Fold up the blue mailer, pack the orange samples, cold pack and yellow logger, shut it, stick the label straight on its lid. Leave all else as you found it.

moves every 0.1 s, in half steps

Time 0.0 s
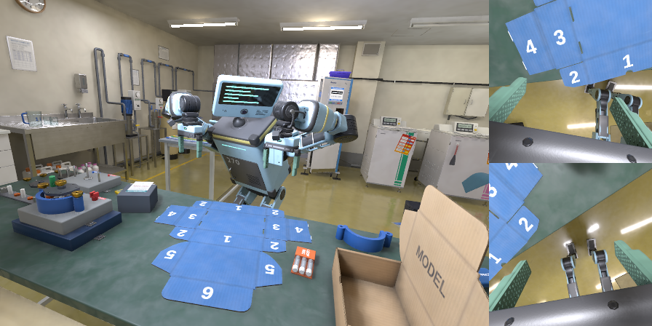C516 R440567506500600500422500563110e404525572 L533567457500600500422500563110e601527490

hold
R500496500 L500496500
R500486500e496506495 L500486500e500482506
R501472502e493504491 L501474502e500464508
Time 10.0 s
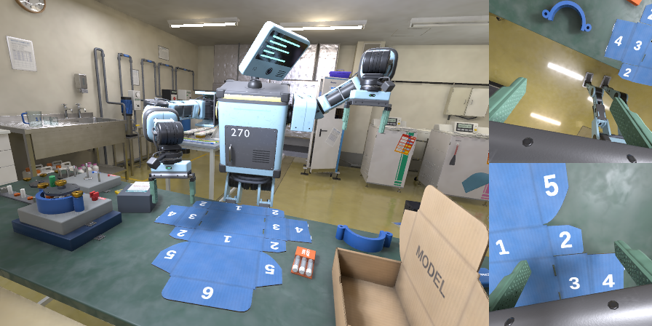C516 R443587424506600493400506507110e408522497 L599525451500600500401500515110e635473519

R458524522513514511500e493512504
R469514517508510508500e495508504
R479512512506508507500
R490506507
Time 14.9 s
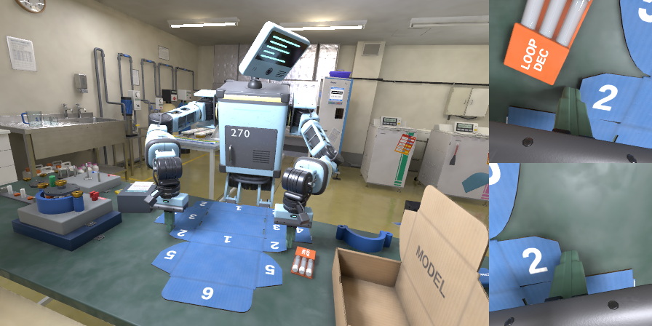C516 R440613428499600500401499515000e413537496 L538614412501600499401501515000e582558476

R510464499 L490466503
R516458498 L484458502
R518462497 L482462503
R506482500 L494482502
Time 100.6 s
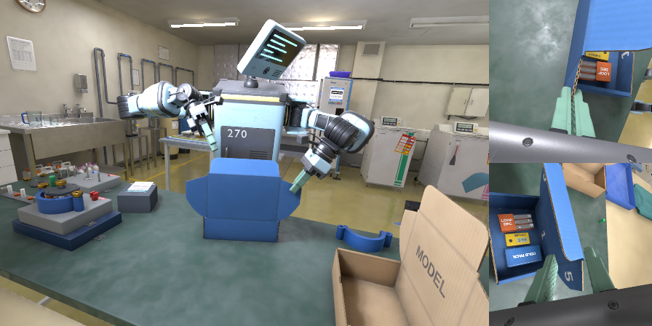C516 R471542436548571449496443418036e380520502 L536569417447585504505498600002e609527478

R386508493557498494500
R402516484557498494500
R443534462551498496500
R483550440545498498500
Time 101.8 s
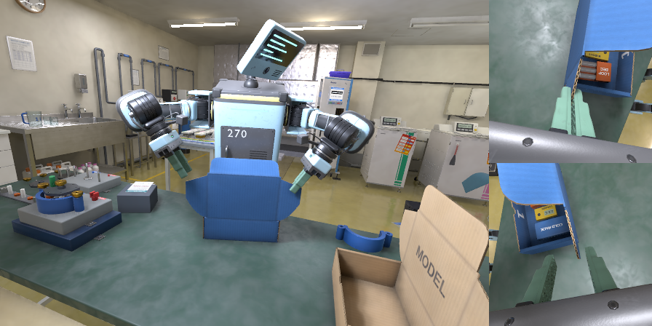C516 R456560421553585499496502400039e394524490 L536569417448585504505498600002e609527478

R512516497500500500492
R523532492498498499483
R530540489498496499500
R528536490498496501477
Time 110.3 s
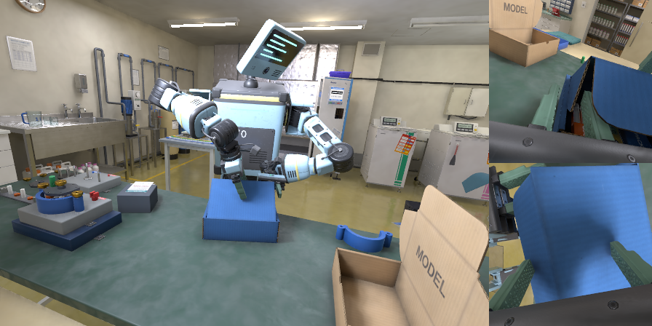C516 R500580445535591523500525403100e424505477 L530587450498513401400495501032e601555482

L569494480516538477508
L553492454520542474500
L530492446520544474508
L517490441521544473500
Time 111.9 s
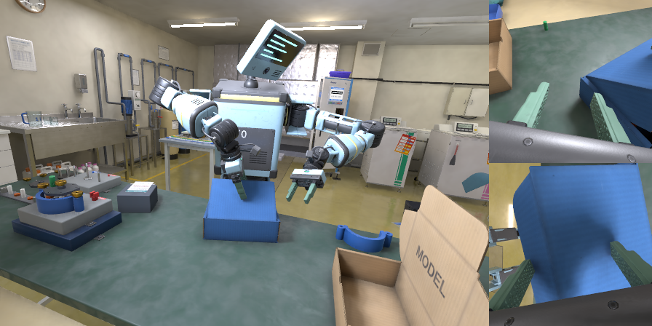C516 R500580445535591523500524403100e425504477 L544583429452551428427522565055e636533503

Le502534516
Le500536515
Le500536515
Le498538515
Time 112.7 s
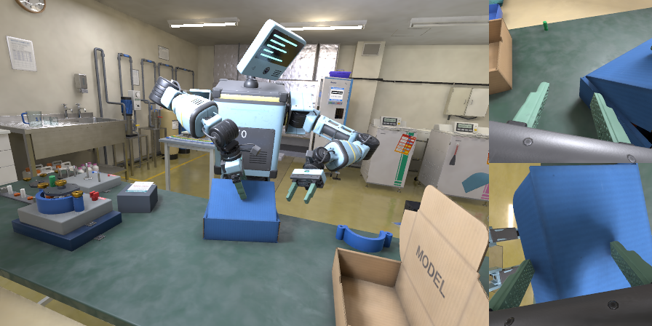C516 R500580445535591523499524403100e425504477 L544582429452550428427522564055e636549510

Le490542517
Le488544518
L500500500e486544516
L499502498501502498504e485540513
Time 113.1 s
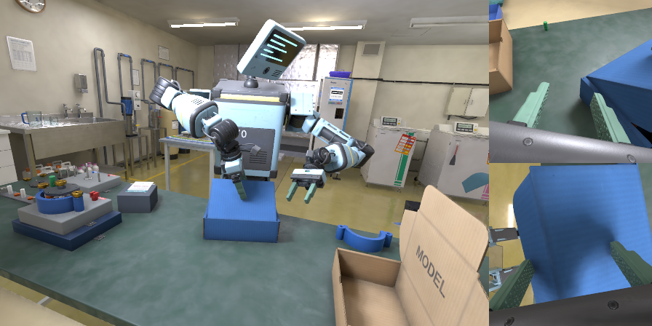C516 R500580445535591523499524403100e425504477 L544582429452551428427521564055e633558513

L492502479507516490500e484506480
L485504454515534479500e481468439
L469506440518542476500
L454514440520544474500
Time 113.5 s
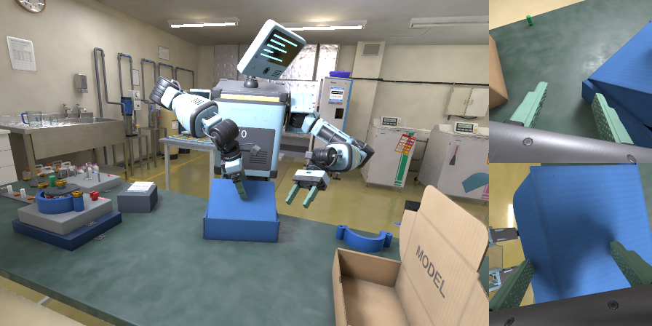C516 R500580445535591523499524403100e425504477 L541583421446562444444523579059e628555503

L446516442521546473500
L444516443520546474500
L447516446518542476500
L453516451518538476500
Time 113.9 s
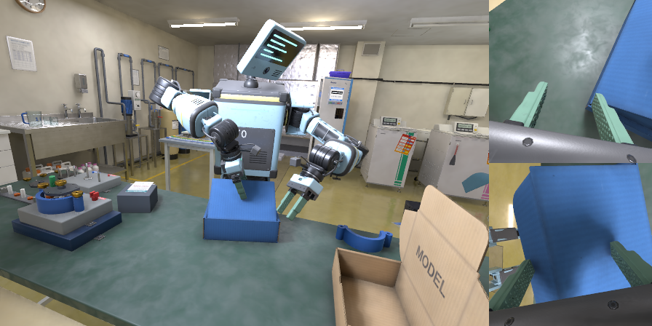C516 R500580445535591523499524403100e425504477 L529587409446579472477518596059e608550483

L444522458515534479500
L424536465512528482500
L407552481509518487500
L399560495504508493500
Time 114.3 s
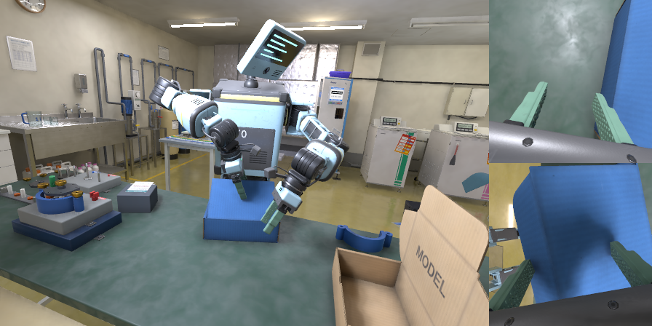C516 R500580445535591523499524403100e425504477 L513594402452587492500510600059e581546472

L417552509
L448534521
L478516519
hold
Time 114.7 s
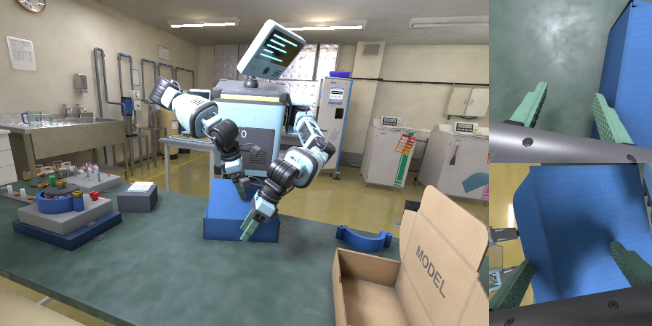C516 R500580445535591523500524403100e425504477 L500602406454588492501509600059e572549472

hold
L500500500
hold
R500502500496500499493
R500506500487498499500
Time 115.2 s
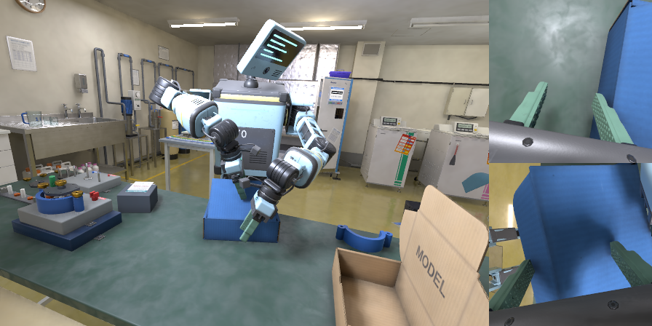C516 R500580445535591522500523403096e424504477 L500602406453588492500510600059e572550472

R500512500480498502490
R499516498475500501500
R501516496475500499491
R500512492477500498500
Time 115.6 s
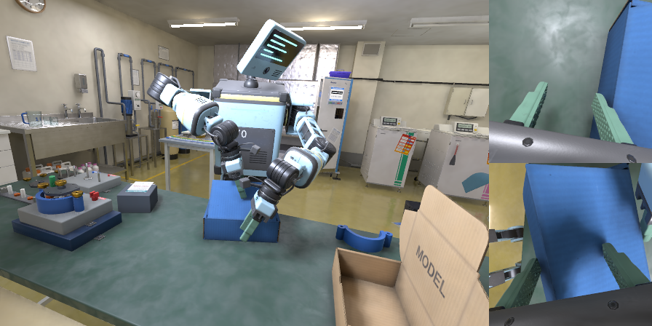C516 R500583445534594506500506400078e423500479 L500602406453588492500510600059e572550472

R500512492479500500490
R499510488480500502500
R499510490484500501491
R501508489487500499500
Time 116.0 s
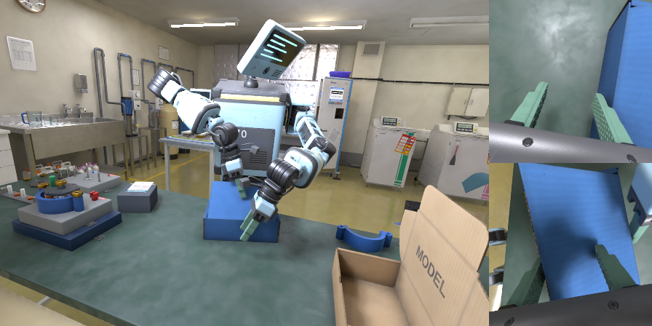C516 R500584443534594493500492400061e423496480 L500602406453588492500510600059e572550472

R500510492487500499500
R500512494485500500500e504494501
R499514498484500502500e504494501
R499518502484500501500e509490502
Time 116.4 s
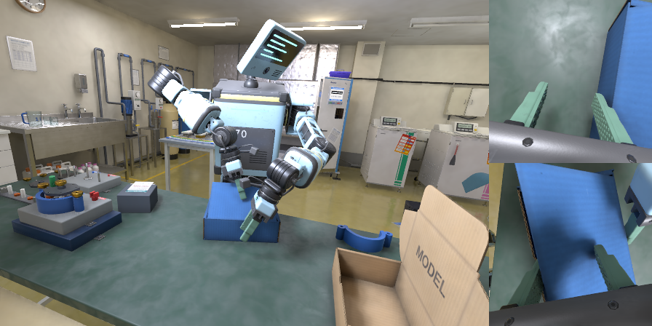C516 R500586443535593485500484401061e424494480 L500602406453588492500510600059e572550472

R499520504484500501506e513490501
R500520506484500501500e513490501
R500516506487500499500e510496499
R501508504e504500499
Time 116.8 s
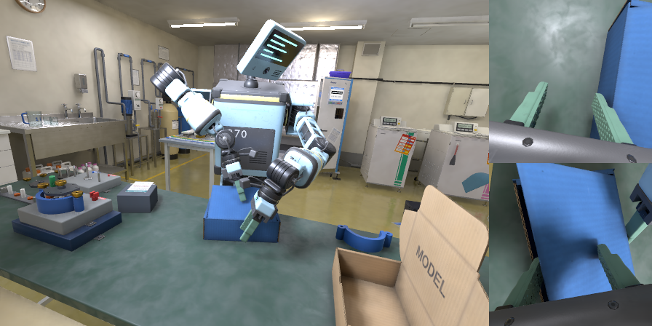C516 R500590444535590473500471404069e426492480 L500602406453588492501510600059e572550472

R501504502
hold
hold
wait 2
R499504513506500500517e496506499
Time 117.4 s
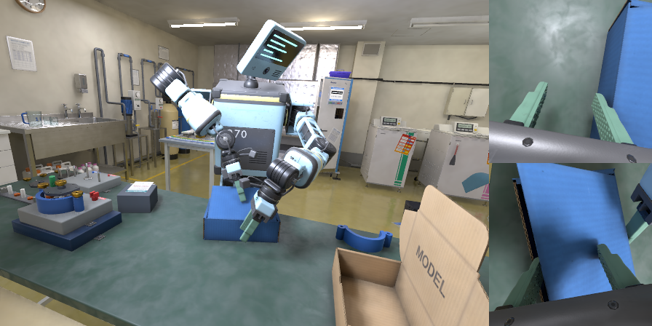C516 R500590444534590473500471404069e426492480 L500602406453588492500510600059e573550472

R501504525513498501533e485514498
R500508529515498502500e482522497
R498510523515500500523e482524497
R499512519515500500500e491520496
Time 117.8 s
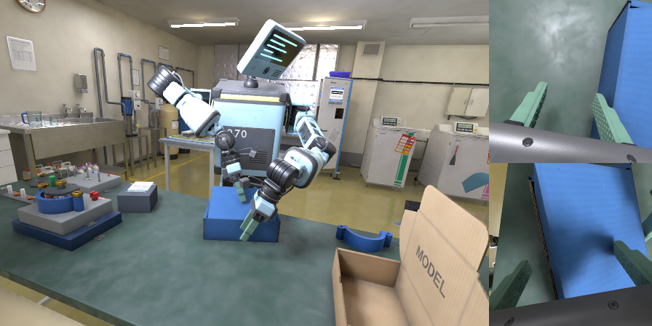C516 R500591449535592481501479402110e423495480 L500601406453588492500510600059e572549472

R499516517515500502500e490524494
R500516515515500502500e494524493
R500514508513500501500e496522495
R499516504510500499500e499520496
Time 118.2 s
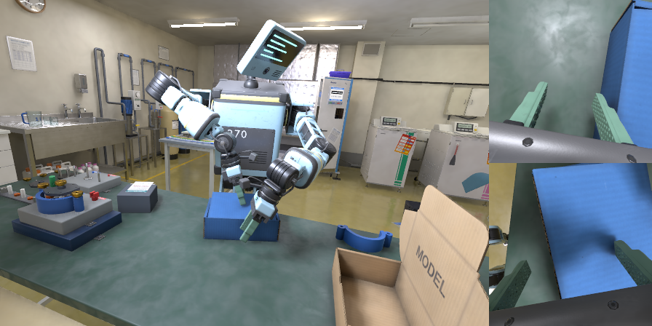C516 R500593452534593489501488401110e422500479 L500602406453588492500510600059e573550472

R501516504508500500500
R501518502
R501516502
R501512502
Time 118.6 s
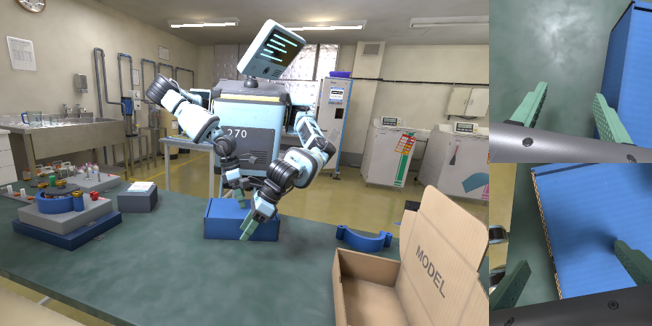C516 R500596452534594492501491400110e422502479 L500602406453588492500510600059e572550472

R500510500
hold
hold
hold
R496456501 L502454499
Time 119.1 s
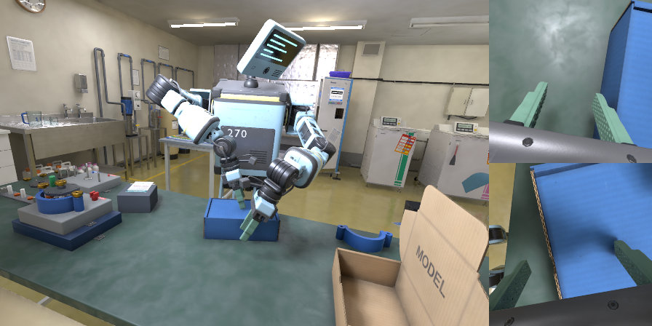C516 R500596452534594491501490400110e422502478 L500602406453588492500510600059e572550472

R484410501499500502480e469444523 L508412506499500498496e530458487
R448402500485502504500 L529404529500500494500e559456494
R410430507474504510462e425440550 L552434560504500491495
R390450508468506511500e395476557 L568454572505498488500
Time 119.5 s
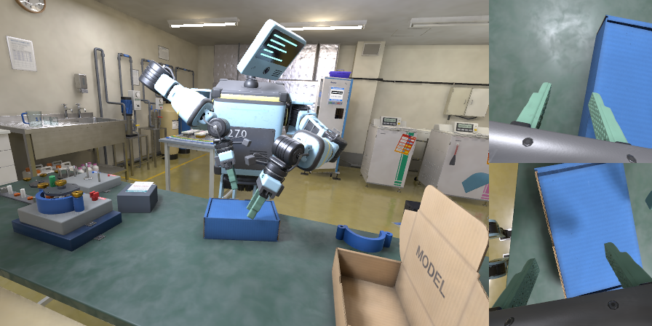C516 R490579453530593482500481402079e411489486 L506585412457590492501509600050e584543471

R383458504466506512471e389496563 L574464577506498486495
R378460503466504514500e385512572 L576468578506500486500
R379460505465504514473e387528580 L577468580506500486495
R381458505464506512500e387542592 L577466580506500486500
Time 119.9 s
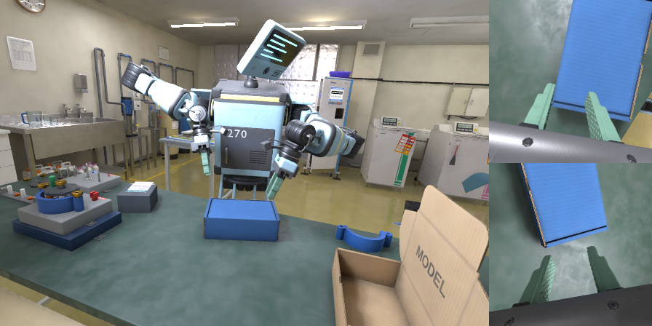C516 R464570454521588457500456410037e387491502 L522576428466594494500506600040e602539476

R388464507466506512500e404548594 L577472582506500486495
R428472502477504508500e445528563 L579464580506498486500
L579470581508498485495
L580466577506500486500
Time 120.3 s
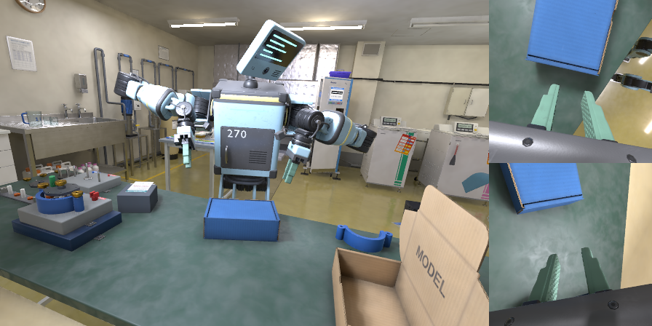C516 R449565456515580443500442419030e373498516 L539570445476597497499503600030e617535484

L575470572506500486500
L545480550504500491500
hold
R498502501
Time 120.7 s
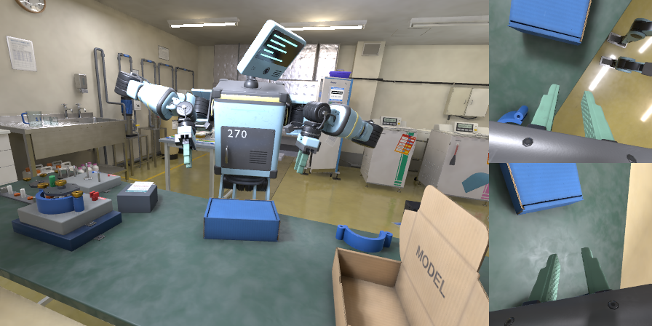C516 R449565456515581443500442419030e374498515 L549565455482598499499501600030e625532490

hold
R500500500
hold
R500498500
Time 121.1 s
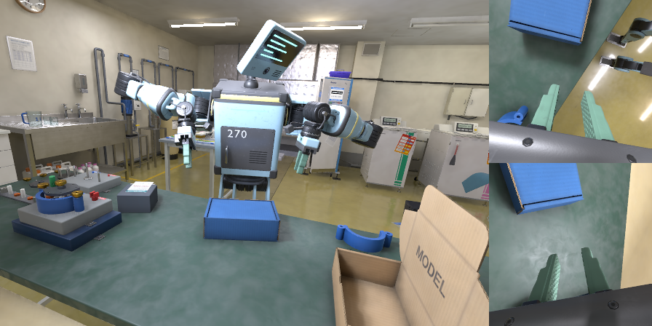C516 R449565456515581443500442418030e374498515 L549565455482598499499501600030e625532490

R498498501
hold
hold
hold
B498501495
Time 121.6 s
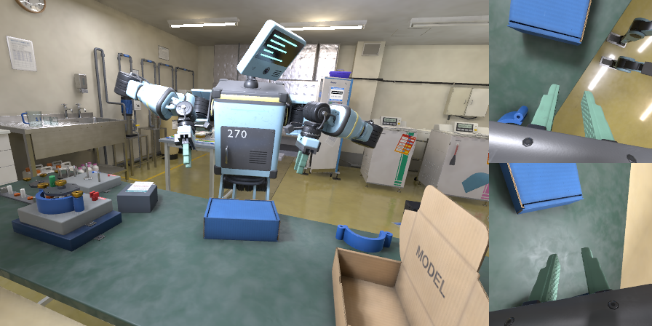C516 R449565456515581443500442418030e373498516 L549565455482598499499500600030e625532490

B491504482
B481508465
B473512449
B468514439
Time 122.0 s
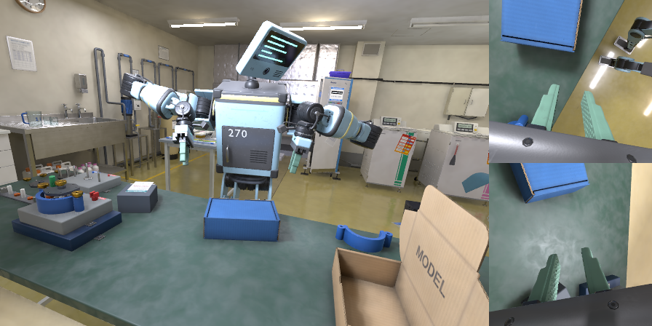C516 R443565468510581442493442419030e373498535 L542566458483598501509500600030e621532485

B467515438
B469514443
L501502498 B476510455
B485506471
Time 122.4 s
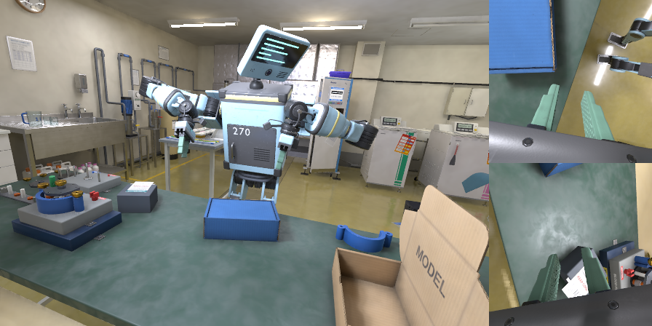C516 R436564493500581441479442421030e377498570 L532565466483598504525501597030e614532480

hold
hold
hold
hold
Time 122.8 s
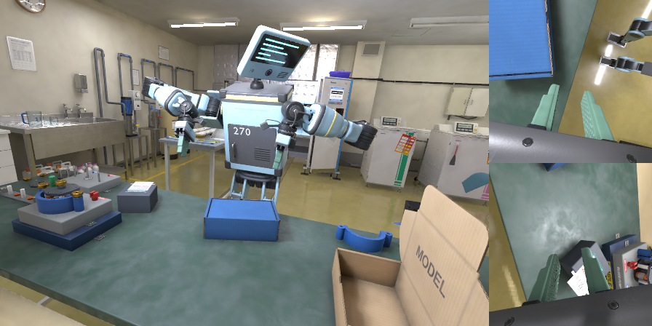C516 R434565494499581441478442421030e378498573 L530566466483598504527500596030e613532479

hold
hold
hold
hold
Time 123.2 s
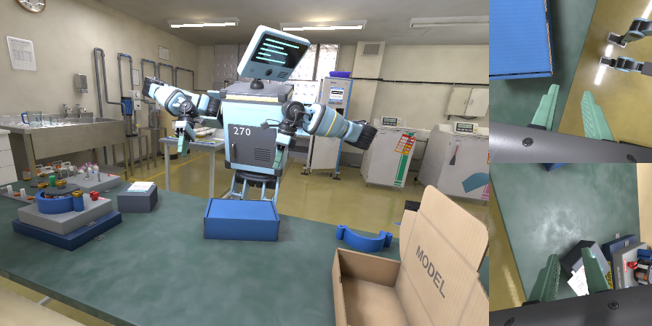C516 R434565495498581441478442422030e378498573 L531565467483598504527500596030e613532479

R454520505487492504500
R410538511473484508500
R388548517467480509500e468614650
R388546515466480512500e490604646
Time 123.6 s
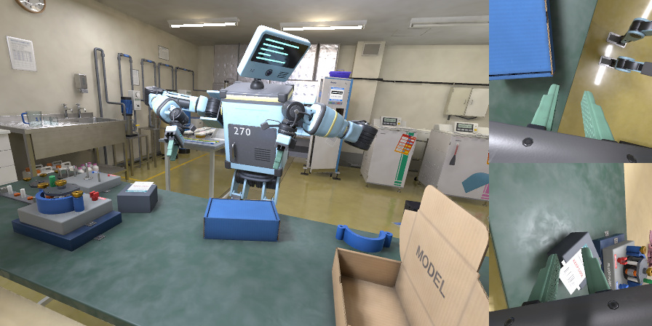C516 R420571496501570429488430430030e373513593 L530565467483598504527500596030e613532479

R388548515466480512500
R398544514468482511500
R423548514477486508500
R450548508485492504500
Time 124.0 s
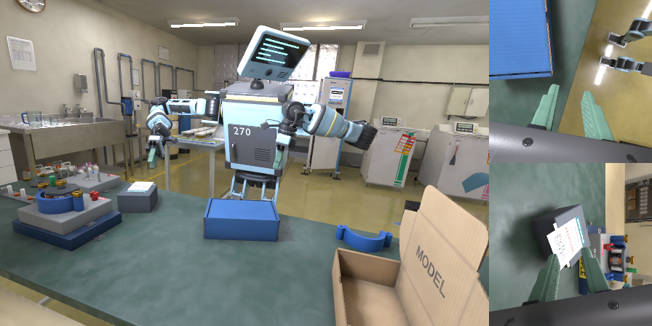C516 R399581499506553416502416447030e375524614 L531565467483598504527501596030e613532479

R472540504490496503500
R490522501496496501500
hold
hold
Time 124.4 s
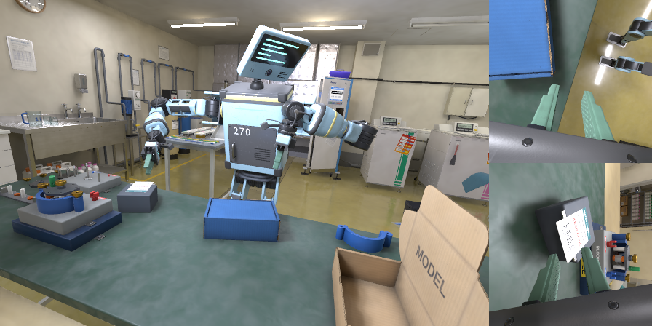C516 R395586500508550414504413450030e375524614 L531565467483598504527500596030e613532479

hold
R499506496496502499500
R500512492491502498500
R502516491489500499500
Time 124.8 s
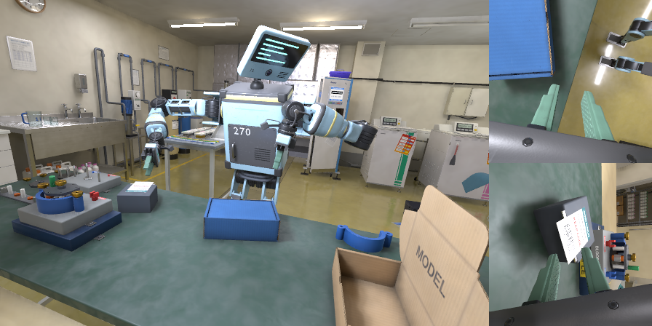C516 R395588499507546412503411454030e375524613 L531565467483598504527500596030e613532479

R504516491489500499500
R501518487487500499500
R501522483485500498500
R503524482483500499495e499528475
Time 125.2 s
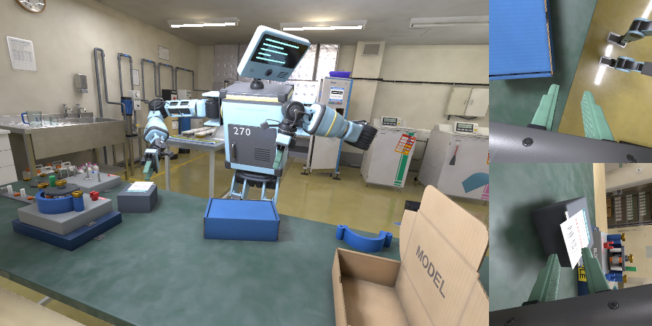C516 R395592496508538408503407463030e374527608 L531565467483598504527500596030e613532479

R507520479485500498500
R505516474489500497497
R504510470494500500500
R502502470498500501478
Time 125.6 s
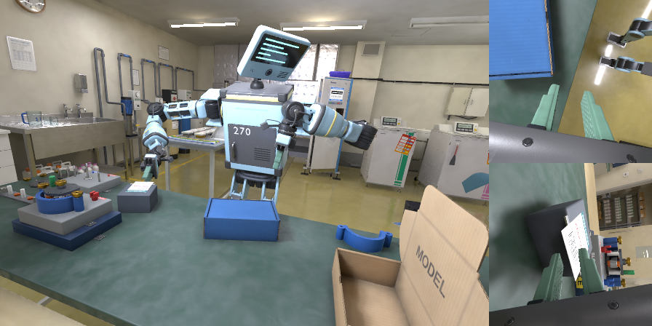C516 R396595490508531405502405469016e374532602 L531565467483598504527500596030e613532479

R502500479
hold
R501502496
hold
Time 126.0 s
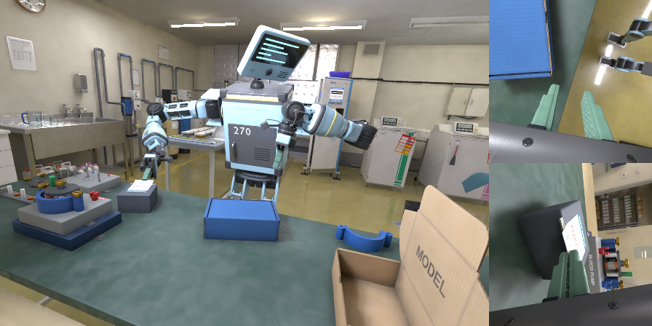C516 R396594489508530405502405470001e374532600 L531565467483598504527501596030e613532479

R500500500502500499500
R501486502
R499468511
R498444521
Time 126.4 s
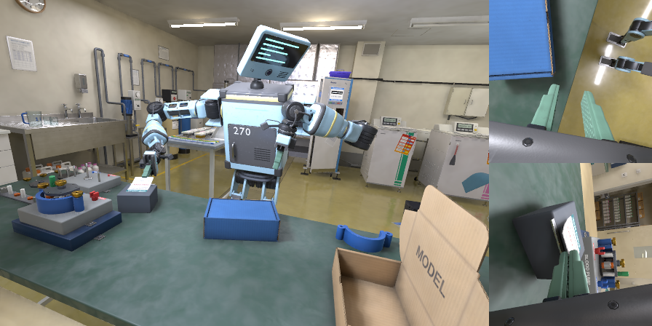C516 R396589490508531405502405469000e373531602 L530565466483598504527500596030e613532479

R498434530
R497432528
R523446506
R560470479
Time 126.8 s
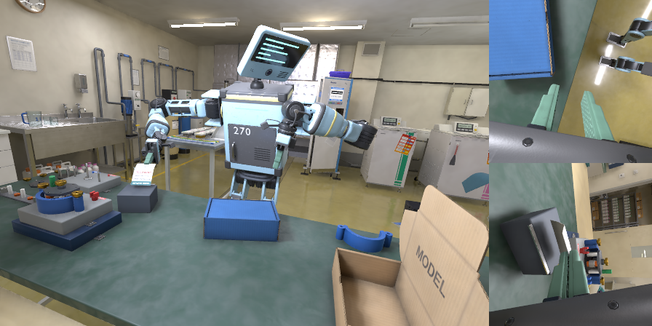C516 R399576493508531405502405469000e374526612 L531565467483598504527501596030e613532479

R589490460500502500500
R601494455e491514411
R609494452500502500500e497514393
R611494452500502500500e507518379
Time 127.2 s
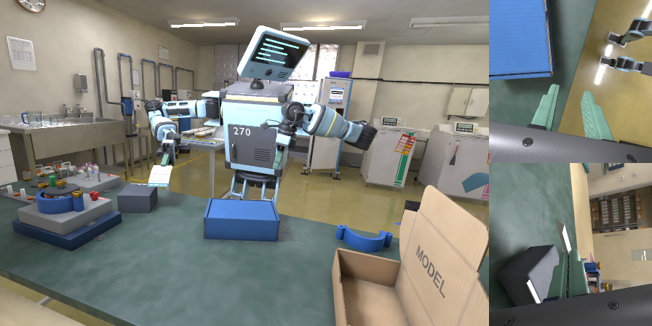C516 R420575483507531405502405469000e373529594 L531565467483598504527500596030e613532479

R611496452500502500500e516522375
R611500452500502500500e529524369
R611500452500504500500e542526370
R611500450e555526372
